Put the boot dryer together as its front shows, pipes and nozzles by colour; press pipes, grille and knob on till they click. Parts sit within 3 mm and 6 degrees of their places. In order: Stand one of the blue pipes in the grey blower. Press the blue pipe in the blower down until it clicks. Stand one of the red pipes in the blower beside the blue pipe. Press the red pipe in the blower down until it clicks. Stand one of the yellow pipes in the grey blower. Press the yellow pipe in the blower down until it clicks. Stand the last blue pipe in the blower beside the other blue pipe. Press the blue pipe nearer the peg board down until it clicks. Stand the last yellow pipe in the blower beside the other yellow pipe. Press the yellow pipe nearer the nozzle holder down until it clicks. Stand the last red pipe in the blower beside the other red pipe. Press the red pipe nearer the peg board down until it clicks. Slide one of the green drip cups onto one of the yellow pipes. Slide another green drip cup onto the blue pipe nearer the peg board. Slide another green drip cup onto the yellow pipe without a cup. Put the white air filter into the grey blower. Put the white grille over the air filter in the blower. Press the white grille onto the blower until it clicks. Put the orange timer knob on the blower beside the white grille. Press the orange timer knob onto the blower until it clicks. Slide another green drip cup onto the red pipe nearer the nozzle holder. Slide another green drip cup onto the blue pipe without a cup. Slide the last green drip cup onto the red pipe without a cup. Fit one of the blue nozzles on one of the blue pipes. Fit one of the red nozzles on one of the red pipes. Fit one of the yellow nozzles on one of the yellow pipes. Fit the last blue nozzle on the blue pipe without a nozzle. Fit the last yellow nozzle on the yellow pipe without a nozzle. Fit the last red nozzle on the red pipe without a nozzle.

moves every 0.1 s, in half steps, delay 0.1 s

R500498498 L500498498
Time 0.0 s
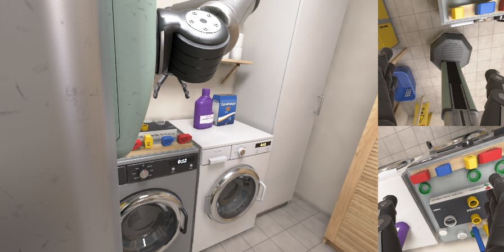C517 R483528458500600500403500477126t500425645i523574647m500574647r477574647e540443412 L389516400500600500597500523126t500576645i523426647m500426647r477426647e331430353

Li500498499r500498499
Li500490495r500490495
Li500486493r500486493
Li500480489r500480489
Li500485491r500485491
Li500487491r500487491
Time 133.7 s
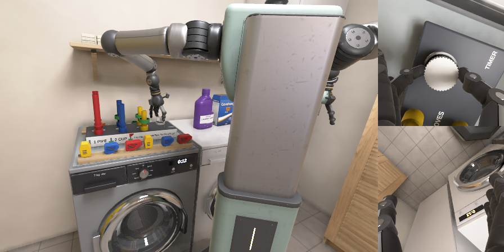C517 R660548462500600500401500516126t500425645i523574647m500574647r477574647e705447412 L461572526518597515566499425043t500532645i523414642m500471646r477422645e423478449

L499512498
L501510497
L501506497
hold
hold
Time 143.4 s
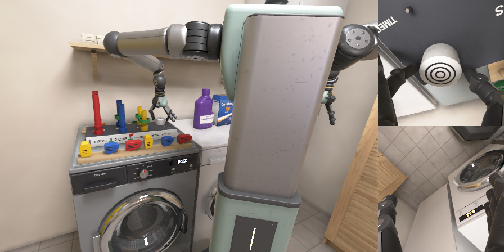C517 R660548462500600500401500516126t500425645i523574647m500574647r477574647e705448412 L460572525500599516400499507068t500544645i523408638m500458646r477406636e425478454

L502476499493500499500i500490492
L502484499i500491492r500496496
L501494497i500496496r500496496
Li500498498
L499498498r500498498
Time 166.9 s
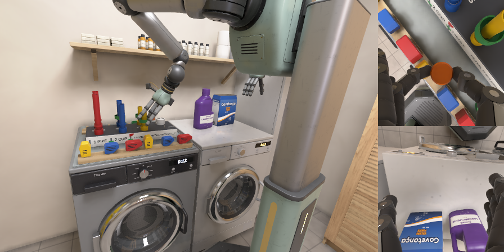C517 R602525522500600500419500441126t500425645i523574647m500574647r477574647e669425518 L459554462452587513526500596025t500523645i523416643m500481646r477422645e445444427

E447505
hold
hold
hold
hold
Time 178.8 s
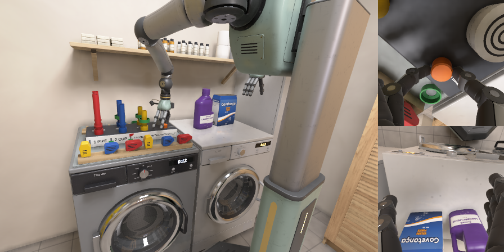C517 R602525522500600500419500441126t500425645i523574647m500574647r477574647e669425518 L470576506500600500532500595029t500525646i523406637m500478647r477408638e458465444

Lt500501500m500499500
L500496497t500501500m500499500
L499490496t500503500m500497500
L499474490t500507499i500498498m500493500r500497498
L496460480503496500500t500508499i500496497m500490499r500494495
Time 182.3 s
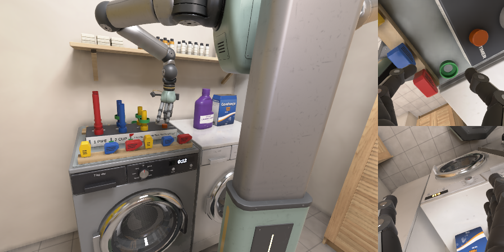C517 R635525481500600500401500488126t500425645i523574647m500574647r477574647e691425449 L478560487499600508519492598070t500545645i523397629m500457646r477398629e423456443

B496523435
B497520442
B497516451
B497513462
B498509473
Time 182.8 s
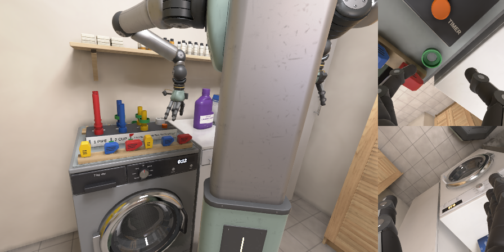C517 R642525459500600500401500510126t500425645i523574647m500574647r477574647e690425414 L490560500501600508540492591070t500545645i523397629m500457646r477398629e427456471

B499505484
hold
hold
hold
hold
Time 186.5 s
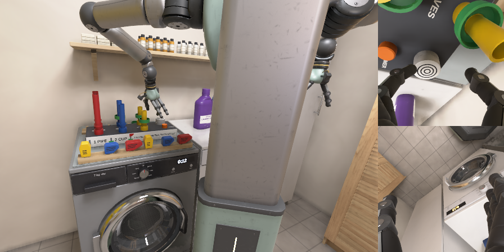C517 R643525455500600500401500514126t500425645i523574647m500574647r477574647e689425406 L447561520502595530418484555070t500545645i523397629m500457646r477398629e408457444

L426526562505458486500e513504530
L433530567503466488500e519510543
L438534571503472490500e527516557
L442536573502478493500
L447538574501482494500
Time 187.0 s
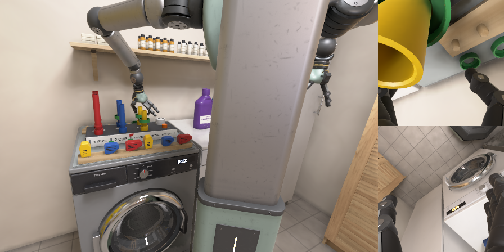C517 R643525456500600500401500514126t500425645i523574647m500574647r477574647e689425406 L428569538503594534402496520070t500545645i523397629m500457646r477398629e412459453

L450542574500486497500
L453544574502490499500
L460544567502494499500
L469540553
L485524526
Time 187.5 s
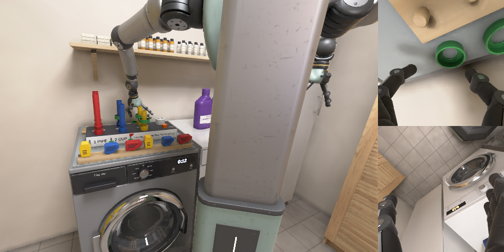C517 R643525456500600499401500514126t500425645i523574647m500574647r477574647e689425406 L415582558503594534400501509070t500545645i523397629m500457646r477398629e427471472

L495506506
L498496497501498502500
hold
L500498497t500498500m500502500
L499512496t500495500m500505500
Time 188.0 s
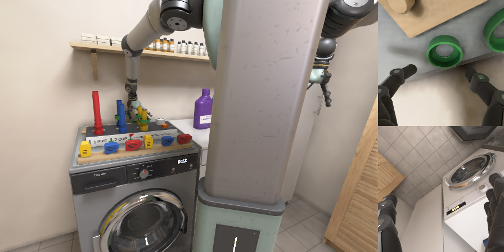C517 R643525455500600500401500514126t500425645i523574647m500574647r477574647e689425406 L413585562503594534400500508070t500545645i523397629m500457646r477398629e434476476

L497526492
L496530491t500495500m500505500
L496524491t500495500m500505500
L497516492t500495500m500505500
L499510496t500495500m500505500
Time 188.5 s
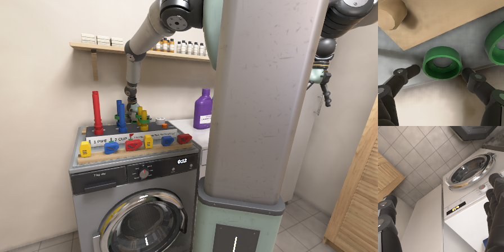C517 R643525456500600499401500514126t500425645i523574647m500574647r477574647e689425406 L412591561503594534400500508059t500539645i523397629m500463646r477398629e437481477

Lt500499500m500505500
L502500496t500496499i500501501m500507499r500501501
Lt500491498i500505505m500514497r500504504
L500498497t500486497i500506505m500520495r500506505
L500494497i500506505m500519496r500506505
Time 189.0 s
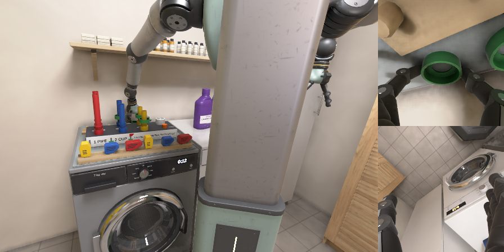C517 R643525455500600500401500514126t500425645i523574647m500574647r477574647e689425406 L412593561503594534400500508053t500537645i523399630m500466646r477398630e439483477

L500488497t500486498i500506505m500520496r500506505
L500478497i500506505r500506505
L502468493i500507505r500507505
L509454481504500502500
L513440468508500501500
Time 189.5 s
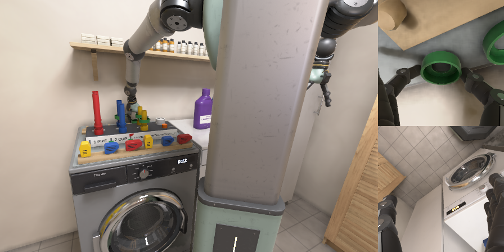C517 R643525456500600499401500514126t500425645i523574647m500574647r477574647e689425406 L411589561502594534400500508052t500536645i523408638m500466646r477408638e435479476

L520428453513500500500i500504502m500521495r500504502
L526422441516500501500i500504502r500504503
L530418433516502501500i500504502r500505503
L533418431516502501500i500505502r500503502
L533420431516502501500i500505502r500499499
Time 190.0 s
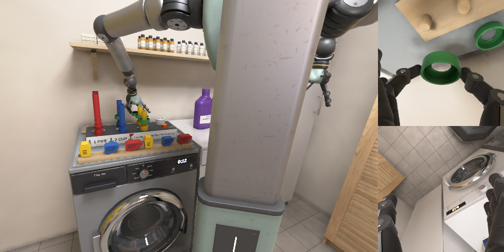C517 R643525455500600499401500514126t500425645i523574647m500574647r477574647e689425406 L416570548500589545400496507051t500535645i523415642m500466646r477414642e412462453

L532420429516502501500i500505502r500499499
L528424427513502500500i500504502
L524426425511502502500r500502501
L520426423510500503500r500503502
L518426420507500502500
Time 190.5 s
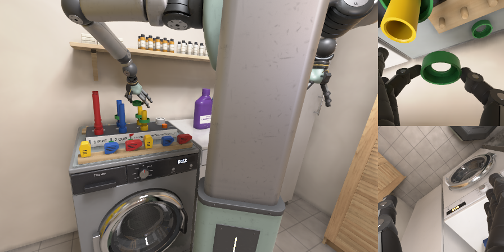C517 R643525455500600499401500514126t500425645i523574647m500574647r477574647e689425406 L423549529498582557401493508051t500535645i523422645m500466646r477415642e403453424

L513428416501500502500
L504432415497500502500r500500499e507482408
L495440412490500503500e511488417
L483446410484500502500r500500499
L468456409480502503500r500504502
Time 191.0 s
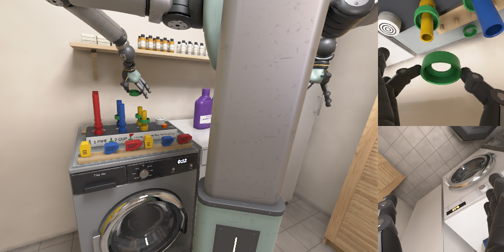C517 R643525455500600499401500514126t500425645i523574647m500574647r477574647e689425406 L425530506495582557401490507051t500535645i523422645m500466646r477418643e404448398

L455468409474504502500
L441478414473508500500
L429486421475512496500e515482467
L419496431481516494500e513488468
L411502437488520491500e513488473
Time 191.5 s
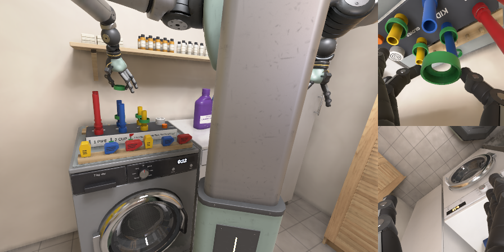C517 R643525455500600499401500514126t500425645i523574647m500574647r477574647e688425406 L412522483497592538402491515051t500535645i523422645m500466646r477422645e409441383

L415510446493522490500e507492485
L429514461498520491500e502492499
L455510476501512494500e500496503
L483502490
hold
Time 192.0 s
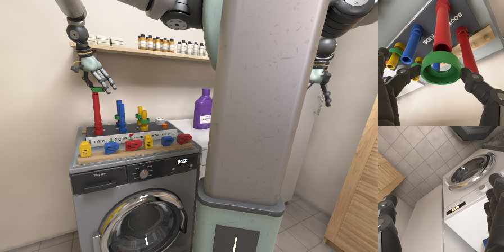C517 R643525455500600500401500514126t500425645i523574647m500574647r477574647e688425406 L392525471511594533405500532051t500535645i523422645m500466646r477422645e410439379

hold
hold
L500498497
L500500497500502500500
L503500498
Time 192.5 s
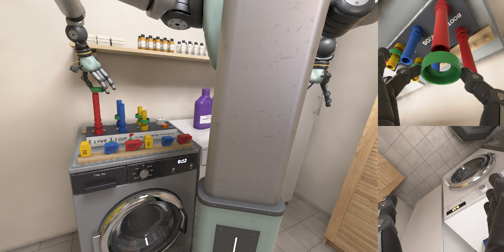C517 R643525455500600499401500514126t500425645i523574647m500574647r477574647e688425406 L392525471511594533405499532051t500535645i523422645m500466646r477422645e410439379

L503498498
hold
hold
L498498484
L496500471500498500500
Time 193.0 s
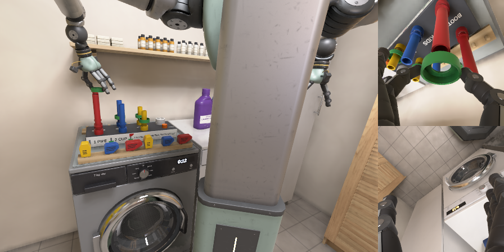C517 R643525455500600499401500514126t500425645i523574647m500574647r477574647e688425406 L392525470511594533406499533051t500535645i523422645m500466646r477422645e410439379

L497500472
L499498481
L500504490
L501510494
L502516499
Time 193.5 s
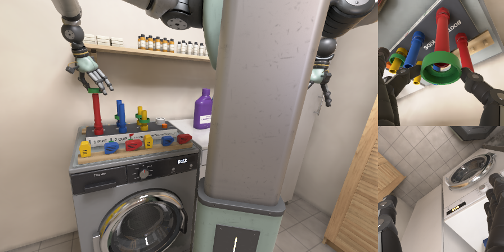C517 R643525455500600500401500514126t500425645i523574647m500574647r477574647e688425406 L391526465511594532405500532051t500535645i523422645m500466646r477422645e412438376

L500516500
L500510497
hold
hold
hold
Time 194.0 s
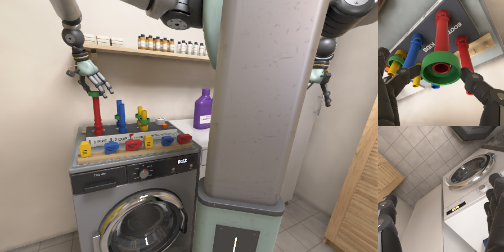C517 R643525455500600499401500514126t500425645i523574647m500574647r477574647e688425406 L391529466511594532405500532051t500535645i523422645m500466646r477422645e412439376

hold
L500510497502500499500t500488498m500519496
L500522497503500498500t500490498m500516496
L500530497508500497500t500491498m500514497
L501536494512500496500t500492499m500513498
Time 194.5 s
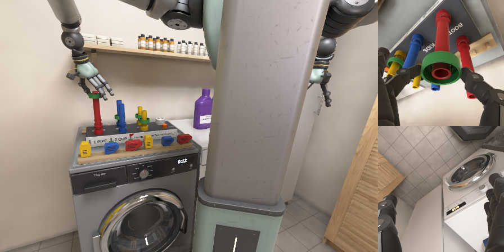C517 R643525455500600499401500514126t500425645i523574647m500574647r477574647e688425406 L391533466512593535405500532052t500536645i523422645m500466646r477422645e412441376

L501542494516500495500t500493499m500512498e508532477
L501546494518500494500m500511498e508538477
L501552494518500494500t500493499e507540482
L501558494520500493500m500510498
L502560496521500495500t500494499i500499499r500499499
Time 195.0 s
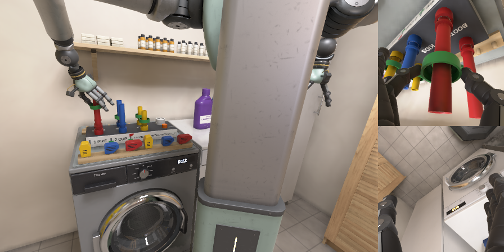C517 R643525455500600500401500514126t500425645i523574647m500574647r477574647e688425406 L391545465517586548405500533052t500536645i523422645m500466646r477422645e413448372

L501560494521500495500i500498499
L501556494516500495500r500498499
L502552496512500496500i500498499m500509498r500498499
L502540499i500498499r500498499
L502528499
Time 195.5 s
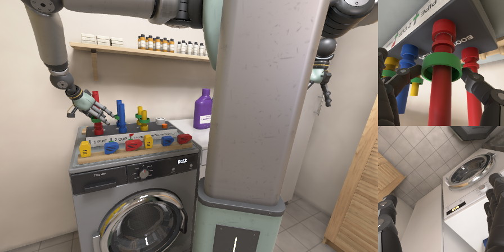C517 R643525455500600500401500514126t500425645i523574647m500574647r477574647e688425406 L391561465521577560405500533053t500537645i523420644m500466646r477420644e414460371

L502522499e499518506
L502518499
L502510499
hold
hold
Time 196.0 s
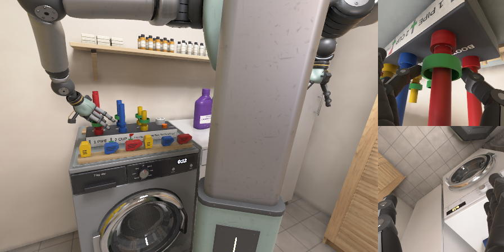C517 R643525455500600500401500514126t500425645i523574647m500574647r477574647e688425406 L391566465521577560406500533053t500537645i523419644m500466646r477419644e414464372

hold
Lt500497500m500504500
L500498497500498497500t500499500m500501500
Lt500501500m500499500
L500498497501500502500
Lt500501500m500499500
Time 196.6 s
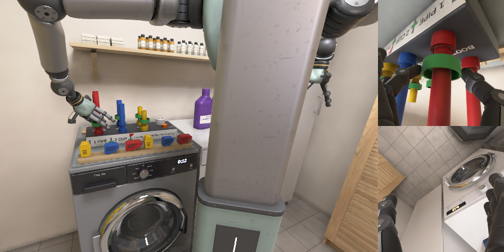C517 R643525455500600499401500514126t500425645i523574647m500574647r477574647e688425406 L391566465521577560405501532055t500538645i523419644m500465646r477419644e414464372

L502498499t500502500m500499500
Lt500506500i500499499m500495500r500499499
L502498499t500508500i500489494m500493500r500489494
L502496499t500506500i500487492m500493500r500487492
L502490496499500498500t500503500i500487492r500487492
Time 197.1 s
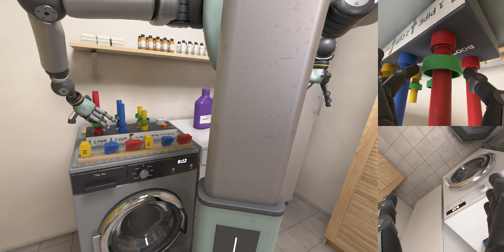C517 R643525455500600500401500514126t500425645i523574647m500574647r477574647e688425406 L391566465520577561405500532066t500543645i523414641m500460646r477414641e414464372

L502474493498498497500i500489492r500489492
L509458488495494496500i500492494r500491493
L525452467485482486500i500493495r500493495
L542452446475468476500
L552452449472458476500e532468452
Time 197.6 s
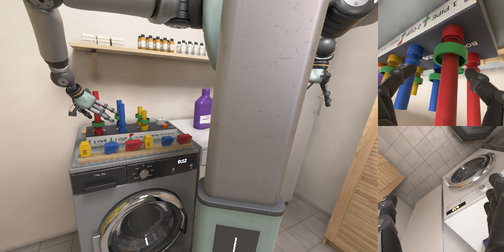C517 R643525455500600499401500514126t500425645i523574647m500574647r477574647e688425406 L396556458521581554403513518070t500545645i523398630m500457646r477398629e417456365

L555452464473454480500e526462461
L553448498477452489500e510440487
L551446532484450495500e498442504
L546454566491456502500
L534462587498464507500
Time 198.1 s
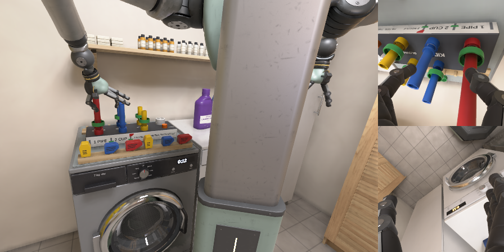C517 R643525455500600500401500514126t500425645i523574647m500574647r477574647e688425406 L408544458508589545405521475070t500545645i523397629m500457646r477397629e420446361

L520476597500470510500
L509490603503476510500
L502504603503482510500e450524601
L495514601500488510500e454524613
L490524597499492508500e462518617
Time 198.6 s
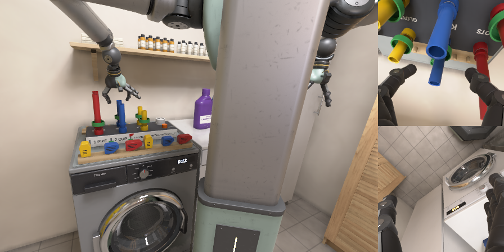C517 R643525455500600500401500514126t500425645i523574647m500574647r477574647e688425406 L412541486489588546412513454071t500545645i523397629m500457646r477398629e409448381

L486532595498494507500e472518617
L482538590498496507500
L478542588496498505500
L475548583495500504500
L473552582494502502500
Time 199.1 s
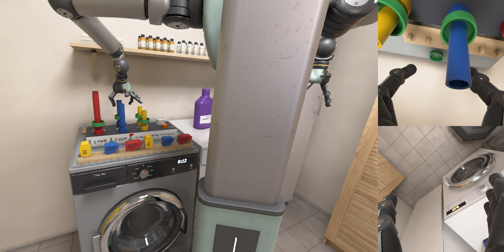C517 R643525456500600500401500514126t500425645i523574647m500574647r477574647e689425406 L406553514483589541414507450071t500545645i523397629m500457646r477398629e402453419

L472554580492504503500
L471556579492504503500
L471558576494504502500
L470560574494504502500
L469560573493504500500
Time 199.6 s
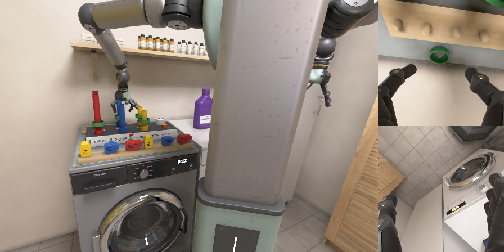C517 R643525456500600500401500514126t500425645i523574647m500574647r477574647e689425406 L399568534483592536412502453071t500545645i523397629m500457646r477398629e408458443

L469560570493504500500
L472558563493504500500
L478552548496504501500
L487528527498502501500
L494506505
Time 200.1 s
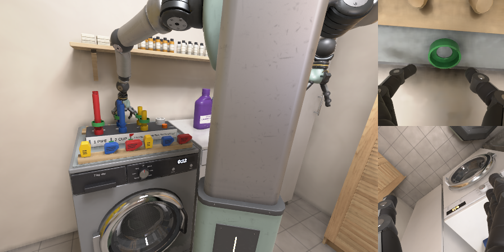C517 R643525456500600499401500514126t500425645i523574647m500574647r477574647e689425406 L392584551485594530410500456071t500545645i523397629m500457646r477398629e425472469

hold
hold
hold
hold
L503498500
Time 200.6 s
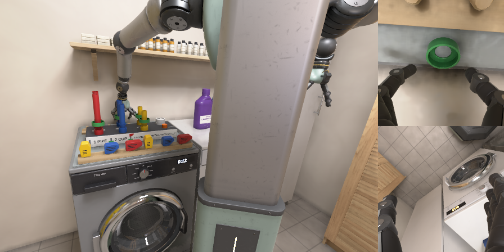C517 R643525455500600500401500514126t500425645i523574647m500574647r477574647e689425406 L392584551485594531410500456071t500545645i523397629m500457646r477398629e427474470

L503496500
hold
hold
hold
hold
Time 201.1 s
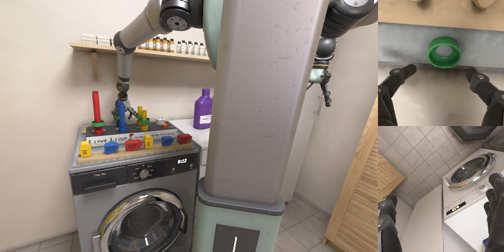C517 R643525455500600500401500514126t500425645i523574647m500574647r477574647e689425406 L392584552485594531410500456071t500545645i523397629m500457646r477398629e427474470

L500516497t500497500m500504500
L499534496t500495500m500505500
L498536497m500505500
L498528497t500495500m500505500
L499520496t500495500m500505500
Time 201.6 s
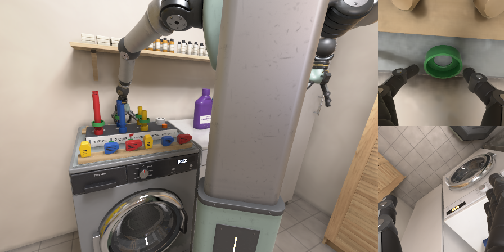C517 R643525456500600499401500514126t500425645i523574647m500574647r477574647e689425406 L391591551485594530410500456062t500541645i523397629m500461646r477398629e431479472

L499512496t500495500m500505500
Lt500495500m500505500
Lt500500499m500505500
Lt500496499i500501501m500507499r500501501
Lt500491498i500504503m500514497r500504503
L500494497t500486497i500506505m500520495r500506505
